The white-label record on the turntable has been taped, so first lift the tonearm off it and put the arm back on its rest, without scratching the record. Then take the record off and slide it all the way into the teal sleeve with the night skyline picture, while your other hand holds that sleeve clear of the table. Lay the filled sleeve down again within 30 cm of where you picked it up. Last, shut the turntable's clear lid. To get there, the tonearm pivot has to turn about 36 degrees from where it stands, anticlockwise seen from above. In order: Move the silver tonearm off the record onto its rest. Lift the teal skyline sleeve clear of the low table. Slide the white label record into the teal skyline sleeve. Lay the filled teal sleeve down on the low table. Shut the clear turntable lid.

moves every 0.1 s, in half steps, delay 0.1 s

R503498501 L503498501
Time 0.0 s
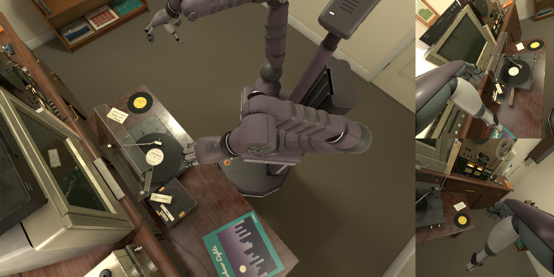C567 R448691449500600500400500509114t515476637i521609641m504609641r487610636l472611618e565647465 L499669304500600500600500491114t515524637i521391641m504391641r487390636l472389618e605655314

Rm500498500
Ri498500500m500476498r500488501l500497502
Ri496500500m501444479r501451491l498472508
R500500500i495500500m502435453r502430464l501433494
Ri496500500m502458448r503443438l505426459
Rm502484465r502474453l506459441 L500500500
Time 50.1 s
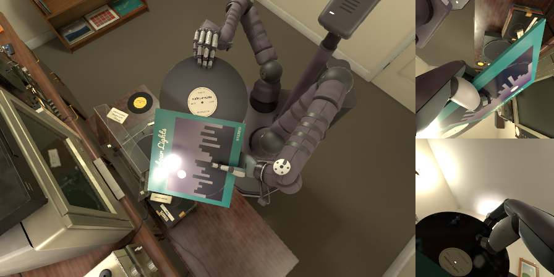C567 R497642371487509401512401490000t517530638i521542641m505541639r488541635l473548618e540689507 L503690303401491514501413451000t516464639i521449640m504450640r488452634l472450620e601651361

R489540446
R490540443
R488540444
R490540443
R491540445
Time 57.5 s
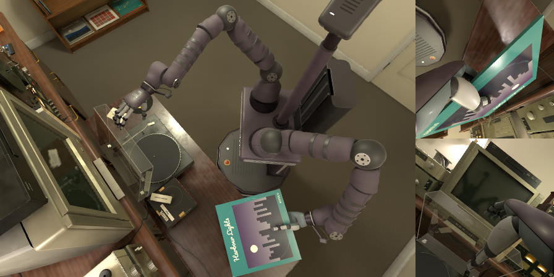C567 R413719360462579452451438438114t515476637i521609640m504609641r487610636l472611618e516670460 L572777252403491480511401494000t515464639i521449640m504450640r488452634l472450620e629675308

L561610519478482499500
L568608509478480499500
L564596502479482498500
L555580500484484498500
L538552501488488499500
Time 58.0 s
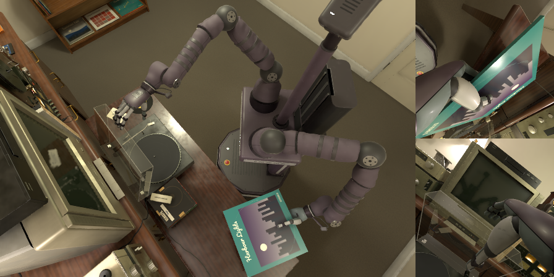C567 R413719360462579452451438438114t515476637i521609640m504609641r487610636l472611618e516670460 L585800255406487469510401511000t515464639i521449640m504450640r488452634l472450620e647699316

hold
hold
hold
hold
hold
hold
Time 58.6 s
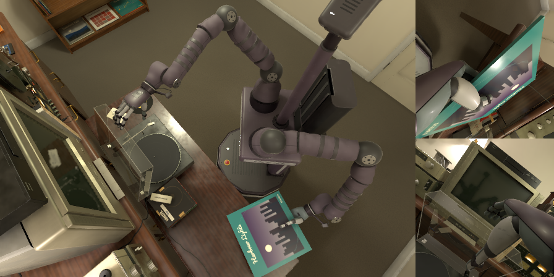C567 R413719360462579452451438438114t515476637i521609640m504609641r487610636l472611618e516670460 L590807255407486465508402516000t515464639i521449640m504450640r488452634l472450620e651707319

R500500504
L499496503499500503500
hold
hold
R499500503
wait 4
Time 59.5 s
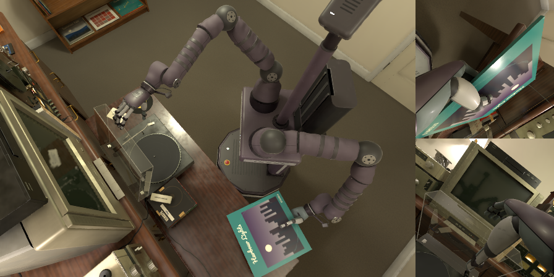C567 R413719360462579452451438438114t515476637i521609640m504609641r487610636l472611618e516670460 L590807255407486465509402516000t515464639i521449640m504450640r488452634l472450620e651707320

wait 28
L496504506500494500500
L491512510500486500500
L484522518499474503500
L479530522499466503500
L477538521499464503500
L477540517500468500500
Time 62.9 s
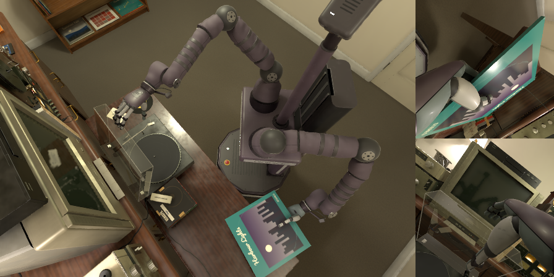C567 R413719360462579452451438438114t515476637i521609640m504609641r487610636l472611618e516670460 L588810257412485454507402517000t515464639i521449640m504450640r488452634l472450620e654711326

L479542507500480500500
L482542499500488500500e508556512
L488538497e502540486
L494532496e500530480
L497524499e499516478
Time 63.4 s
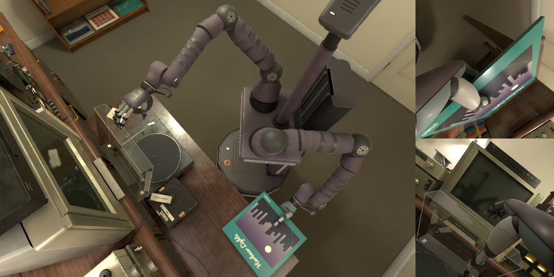C567 R413719361462579452451438438114t515476637i521609640m504609641r487610636l472611618e516670460 L584819257420485441504402518000t515464639i521449640m504450640r488452634l472450620e656724334

L500516500
hold
hold
hold
hold
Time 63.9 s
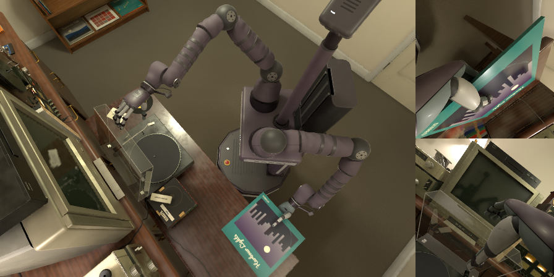C567 R413719360462579452451438438114t515476637i521609640m504609641r487610636l472611618e515670460 L584822257420485441504402518000t515464639i521449640m504450640r488452634l472450620e656727332

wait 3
L500498500t500488496i499507497m500503499r500501500
Lt500501500i500501500m500501500r500501500
Lt500502500i500498500m500498500r500498500l500498500
Lt500504500i500496500m500496500r500496500l500495500
Lt500511500i500490500m500489500r499488501l500489500
Lt500514500i500486499m501489499r500489501l500486501
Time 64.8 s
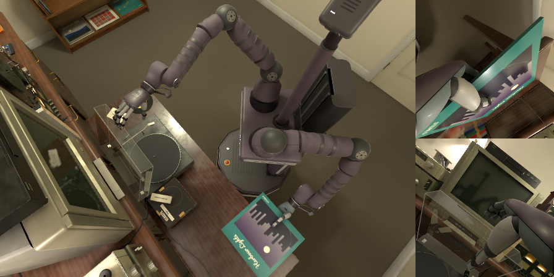C567 R413719360462579452451438438114t515476637i521609640m504609641r487610636l472611618e516670460 L584822257420485441505402518008t515468639i520444641m504446640r488449634l472446619e656727332

Lt500510500i500491500m500491500r500489501l500490501
Li500498500l500494501
hold
hold
Ll500499500
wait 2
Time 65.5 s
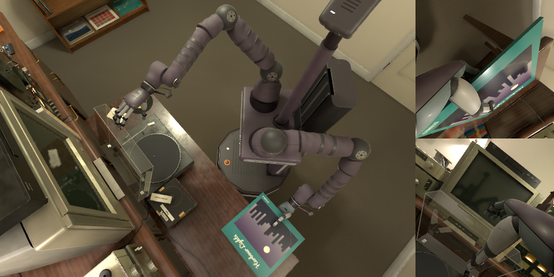C567 R413719360462579452451438438114t515476637i521609640m504609641r487610636l472611618e516670460 L584822257420485441505402519031t515481639i520435640m504435640r488435636l472432621e656727332

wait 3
L499500503
hold
hold
L500500500
L503500501
L513500510
L529498522
L546498534
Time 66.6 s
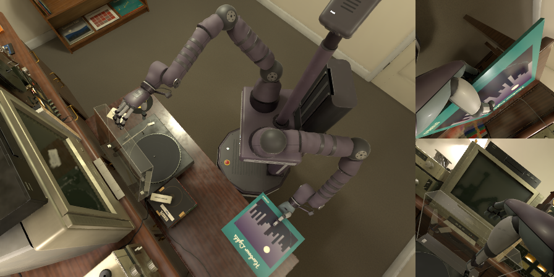C567 R413719360462579452451438438114t515476637i521609640m504609641r487610636l472611618e516670460 L585823258420485441505402519031t515481639i520435640m504435640r488435636l472432621e656727332

L558500542
L564500546
L565500548
L565498548
L565498548
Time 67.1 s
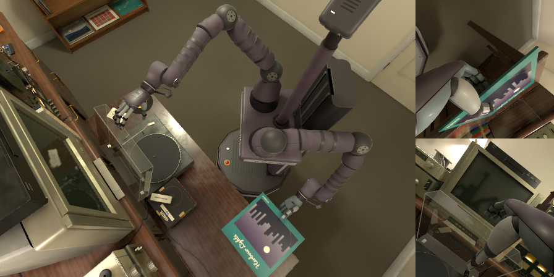C567 R413719361462579452451438438114t515476637i521609640m504609641r487610636l472611618e515670460 L596823266420485441505402518031t515481639i520435640m504435640r488435636l472432621e657722336

L555494539504500498500
L539490529508502494500
L522484514516502491500
L509480505519502489500
L502476499521500488500
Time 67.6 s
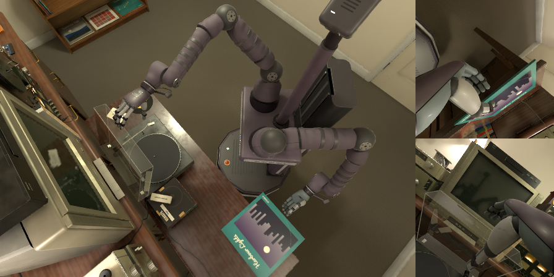C567 R413719361462579452451438438114t515476637i521609640m504609641r487610636l472611618e516670460 L606821273420491441501401513031t515481639i520435640m504435640r488435636l472432621e656715338

L498476496523500488500
L498476496523500488500
L495478493521502488500
L485484487516500491500
L471490480e480476461
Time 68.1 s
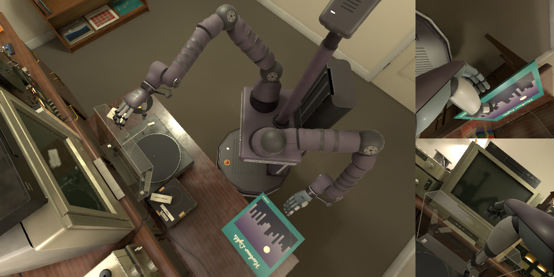C567 R413719361462579452451438438114t515476637i521609640m504609641r487610636l472611618e516670460 L605818272419508441493400497031t515481639i520435640m504435640r488435636l472432621e651701329

L461496471504500498500e489496470
L455498467e494504472
L452498466
L452498466i501500500
L453498468
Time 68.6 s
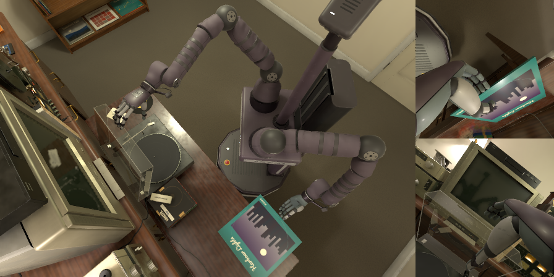C567 R413719361462579452451438438114t515476637i521609640m504609641r487610636l472611618e516670460 L597817266420510442491401494030t515481639i521436640m504435640r488435636l472432621e649698322

L453498468
L453500468
L452498466
L455500467
L459498472
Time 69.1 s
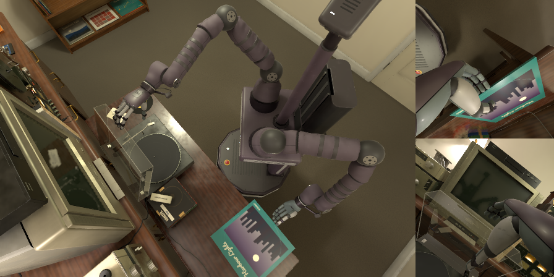C567 R413719360462579452451438438114t515476637i521609640m504609641r487610636l472611618e516670460 L587817259420510442492401494030t515481639i521436640m504435640r488435636l472432621e649701318

L484498489
L511494510i499500501
L536474526
L546446534
L548420534
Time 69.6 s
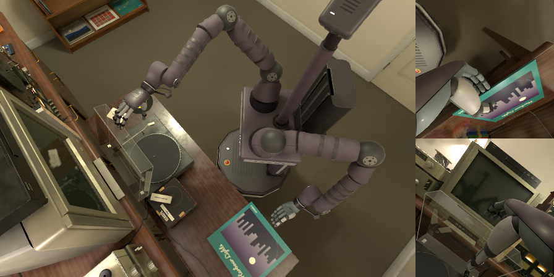C567 R413719360462579452451438438114t515476637i521609640m504609641r487610636l472611618e516670460 L587815259420510441492401494030t515481639i521436641m504435640r488435636l472432621e648700317

L546406534
L542406531i501500499
L537414529
L527438521
hold
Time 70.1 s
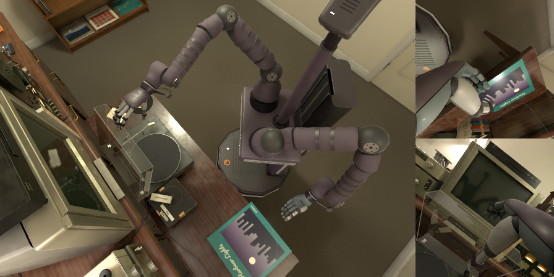C567 R413719361462579452451438438114t515476637i521609640m504609641r487610636l472611618e516670460 L596797265420511441491401494030t515481639i521436640m504435640r488435636l472432621e639680323

hold
hold
hold
hold
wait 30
R484502488 Lt500504500i500496500m500496500r500495500l500496500
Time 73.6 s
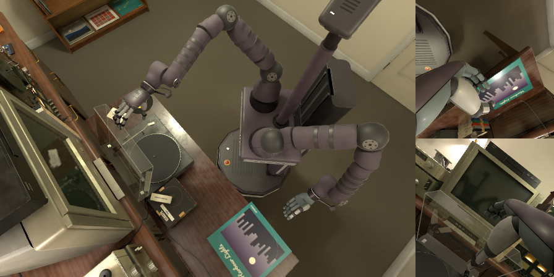C567 R413719360462579452451438438114t515476637i521609640m504609641r487610636l472611618e516670460 L597795266420510442492401494030t515481639i521436640m504435640r488435636l472432621e636676324

R465504472 Lt500516500i500484500m500485500r500488501l500484500
R442508453 Lt500525500i500473500m500476500r500480501l501478501
R434510444 Lt500532500i500467500m501471501r500473501l500468499
R436524450 Lt500526499i499475500m501477502r500468499l500476498
R448540457 Lt500515497i499484499m500481499r500477499
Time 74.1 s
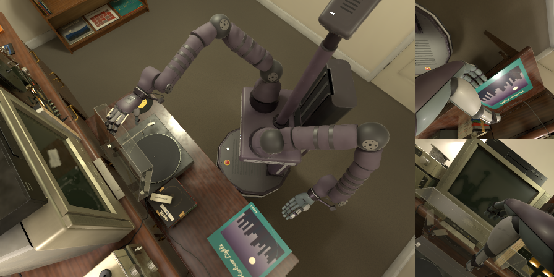C567 R404720353462579452451439438114t515476637i521609640m504609641r487610636l472611618e509676454 L597795266420510442492401494095t515513641i521402641m504405641r488407637l472399621e636676324

R461558471 Lt500508498i500492500
R473566479 Ll500498499
R490562493 Li500499500l500498499
R508550508
R525538522498498501500
